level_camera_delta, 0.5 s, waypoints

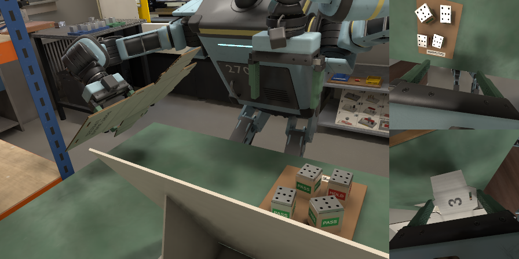R -209 339 743, 58 70 -42, 59 0 81, 102. L 153 243 570, 0 100 0, -81 0 59, 110. Base. Camera 445, -4 47 88, 100 9 0

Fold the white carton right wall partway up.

R500501499500500500494 L500500500500500501500 B435551520
